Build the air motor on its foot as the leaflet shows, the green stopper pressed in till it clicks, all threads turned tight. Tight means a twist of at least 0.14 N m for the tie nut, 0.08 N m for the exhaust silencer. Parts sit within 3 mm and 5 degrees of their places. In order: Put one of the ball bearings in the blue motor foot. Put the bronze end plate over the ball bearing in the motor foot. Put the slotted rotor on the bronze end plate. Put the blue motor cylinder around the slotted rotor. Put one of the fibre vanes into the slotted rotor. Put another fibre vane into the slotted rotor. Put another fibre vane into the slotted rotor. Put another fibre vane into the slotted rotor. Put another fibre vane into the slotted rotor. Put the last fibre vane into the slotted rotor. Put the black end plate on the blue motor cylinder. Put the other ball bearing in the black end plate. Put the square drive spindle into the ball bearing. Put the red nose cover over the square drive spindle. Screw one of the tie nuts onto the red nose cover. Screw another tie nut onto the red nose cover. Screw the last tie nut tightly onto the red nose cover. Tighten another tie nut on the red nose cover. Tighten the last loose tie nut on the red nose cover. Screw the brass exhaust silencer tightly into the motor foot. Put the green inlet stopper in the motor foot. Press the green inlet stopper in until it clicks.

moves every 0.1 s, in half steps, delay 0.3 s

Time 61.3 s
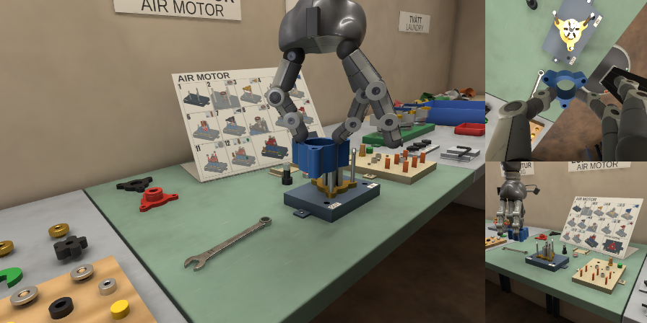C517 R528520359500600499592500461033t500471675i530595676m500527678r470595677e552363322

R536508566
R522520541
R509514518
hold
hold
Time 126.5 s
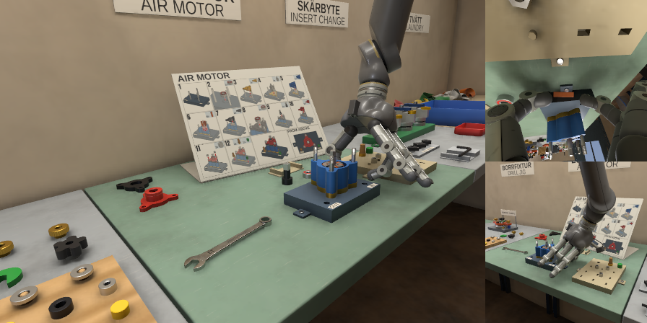C517 R557558399472589464559486421046t500464658i530622659m500534660r470622659e583407382

R499508497
hold
hold
Rt500503500i500502498m500495500r500503497
Rt500510500m500488500
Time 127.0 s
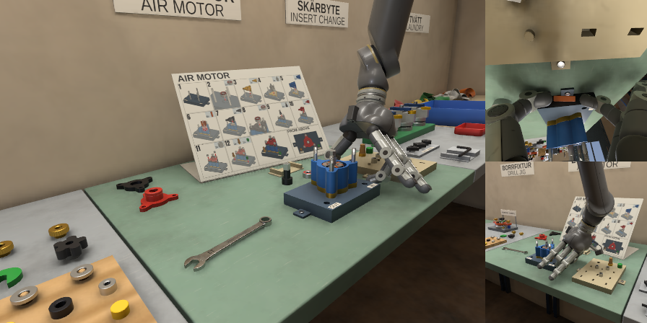C517 R557560399472589464559486421046t500464658i530622659m500534660r470622659e582409382

Rt500510500m500488500
Rt500502500m500499500r500503497
Rt500503499i500501499m500498498r500501499
Rt500504498i500497502m500494496r500497503
Rt500505498i500493505m500493497r500493505
Ri500493505r500492506
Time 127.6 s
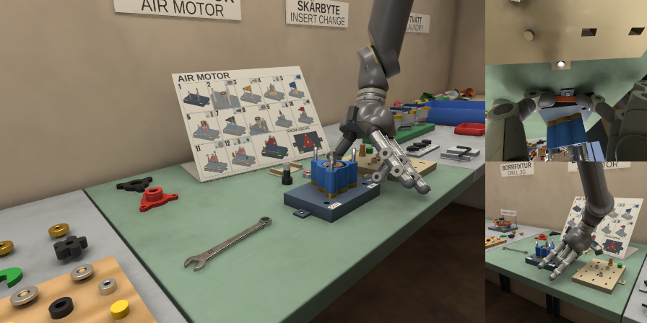C517 R557560399472589464559486421031t500471658i530621660m500526661r470621660e582409382

Rt500506497i500496503r500492506
Ri500499500r500492505
Rm500492497r500493504
hold
R499496502t500505498i500501499r500494503
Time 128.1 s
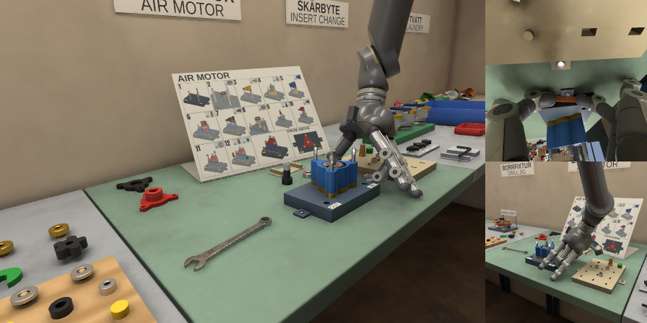C517 R557560399472589464559486421031t500471658i530608670m500526660r470612667e582409382

R501494503r500493504
R504492501
R506488502r500495502
R507482505
R507478505r500497501
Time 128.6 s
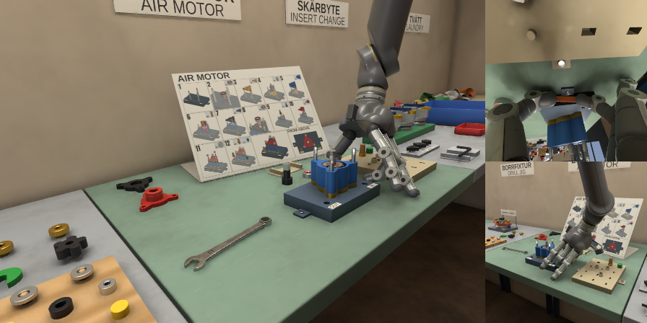C517 R557560399473589464559486421031t500472658i530604673m500526660r470602673e582409382

R507478505e510484495
R507480505e508488496
Re503492497
hold
R500500500
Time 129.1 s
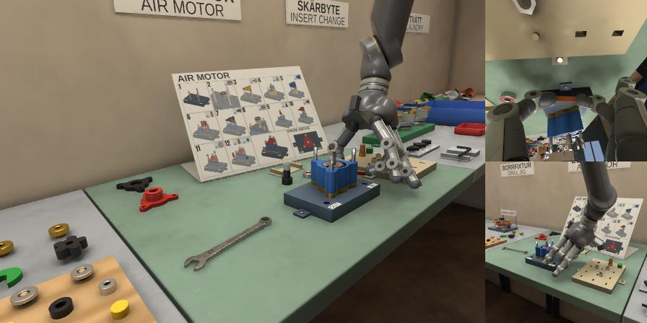C517 R558555400472589464559486421031t500472658i530602674m500526660r470596676e584405381

hold
hold
hold
R510502489510498491500
R522502478520498479500
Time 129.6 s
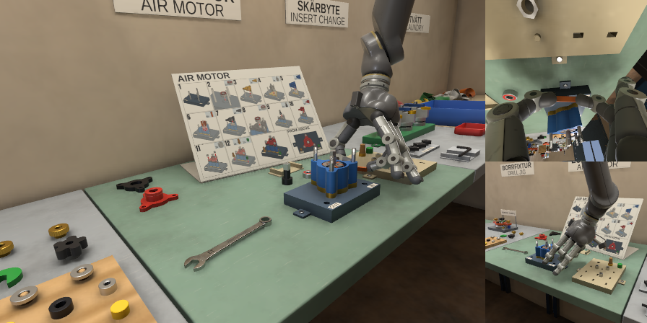C517 R559553400472589464559486421031t500472658i530602674m500526660r470596676e584404380

R529502472525498477500
R529502472526496475500
R530504475524496474500
R528504474524496474500
R529504472524498474500
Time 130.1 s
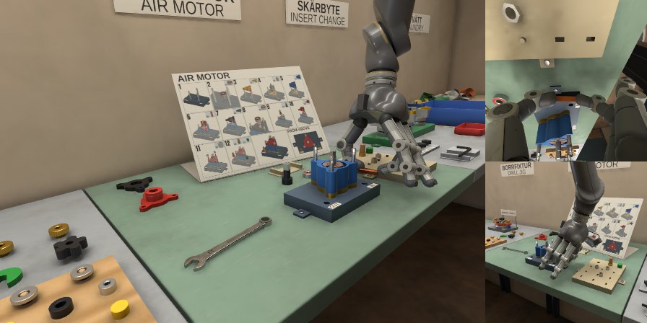C517 R564554396485596477559490420031t500472658i530602674m500526660r470596676e578397376

R528504474526498473500
R528508474524496474500
R526512475521496476500
R518520485514498484500
R506526494507500492500
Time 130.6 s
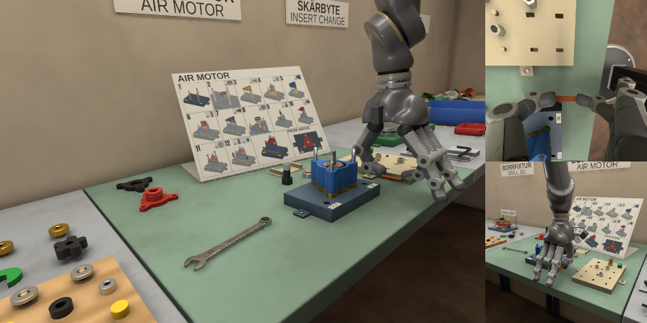C517 R573556389509600500559495420031t500472658i530602674m500526660r470596676e562391366

R503522499
R500516500
hold
R501502498t500504499i500505497m500494498r500499500
Rt500501499i500502499m500498499
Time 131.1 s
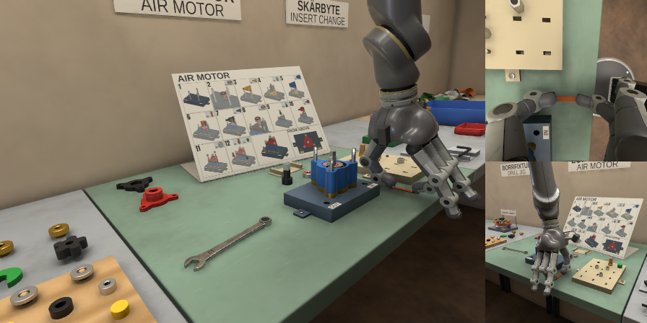C517 R576561387518598509560496420031t500472658i530602674m500526660r470596676e550396362

Rt500499500i500501500m500501500r500501500
Rt500498500m500502500r500501500
Rt500496500m500504500
Rt500493500i500509494m500507500r500512494
Ri500514491r500518489
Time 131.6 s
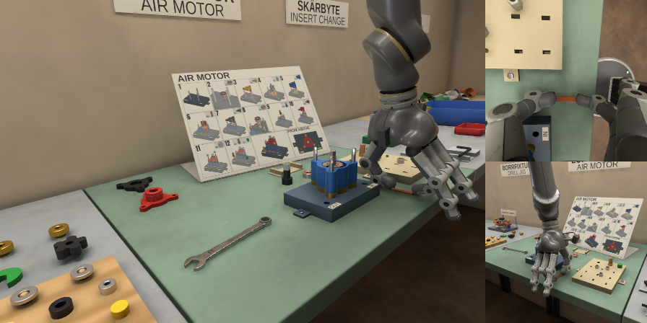C517 R576561387519598509560496420032t500471658i530603674m500526660r470596676e550397363

Ri500516488r500521486
Ri500512490m500501500r500516489
Ri500509492r500510493
Ri500509492r500506495
Ri500507494
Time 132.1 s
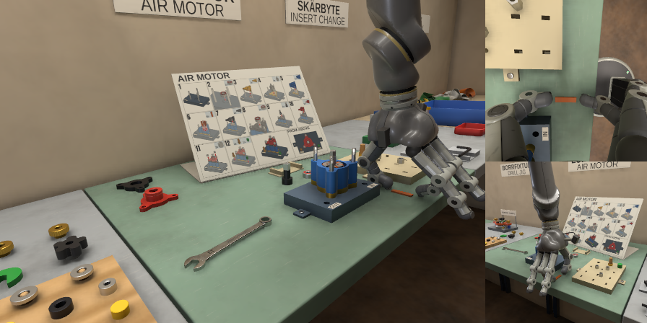C517 R576561387519598508560496420045t500465658i530616665m500533660r470615664e550397363

Ri500503497r500502498
Ri500505496r500504496
hold
R500498500500498500500t500502500i500505496m500499500r500503497
R500486500501490498500t500501500i500502498m500497499r500502498
R500472500499478496500t500502500i500502498m500497500r500503497
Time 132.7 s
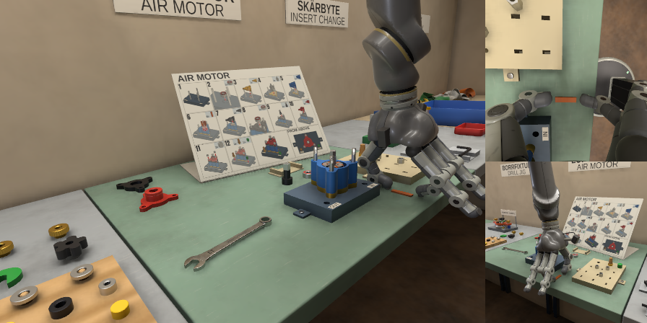C517 R576561387519598508560496420046t500464658i530620661m500533660r470622660e550397363

R499472497496460492500t500503500i500501499m500499500
R499482496493444489500t500505499i500498502m500497499r500502498
R501488496492438487500t500501500i500500499m500499500r500504496
R499488496492438487500t500502499i500499501m500497499r500503497
R500488494492438487500t500503500i500501499m500498501r500505495
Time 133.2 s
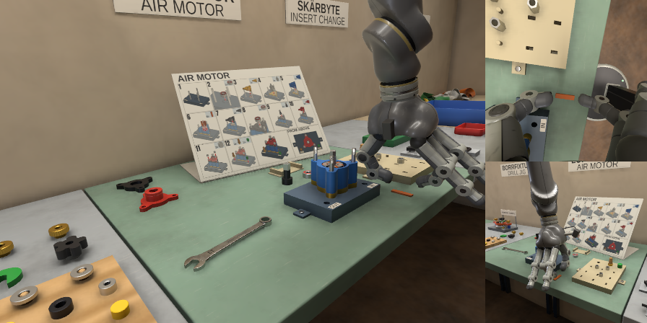C517 R576557387520597511573493432041t500466658i530624657m500531660r470621661e548394359

R501490492492440487500t500504501m500496501
R501492492491440484500t500504501m500496501r500505495
R501494492491440484500t500504500m500495500
R502498488489440483500t500503500m500495500
R504502489489440483500t500503500m500495500
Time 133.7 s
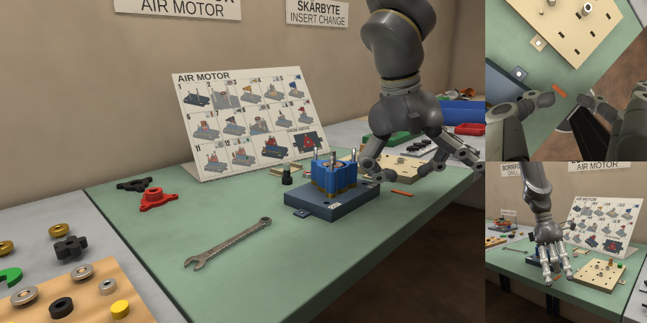C517 R577554385524596516597479485034t500470658i530622659m500528660r470620661e542393352

R501510492486440485500t500503500m500496500
R500514494486446487500t500504500
R501510498490466492500t500500499
Rt500501498i500501499m500496498r500504497
R500500500500500500500t500502499i500502498m500499500r500505495
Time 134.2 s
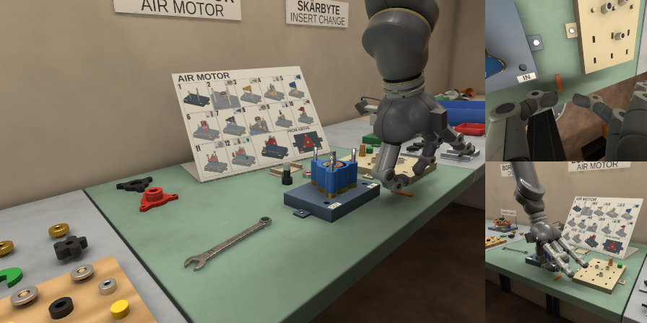C517 R577554383527594521583466544022t500475658i530622659m500520660r470619662e534396346

Rt500502499m500498499r500504496
Rt500502501i500504496m500502501r500503497
hold
R502502501
R500516500
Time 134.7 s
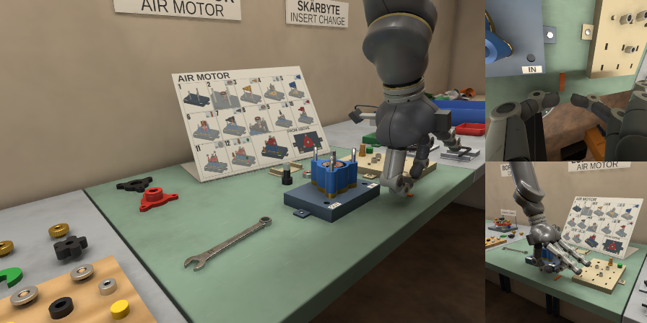C517 R577555382527594521574466557017t500477657i530621660m500518659r470623659e533397345

R499530502
R499532502e487534508
R500526500e486528504
R502518501
Rt500497502
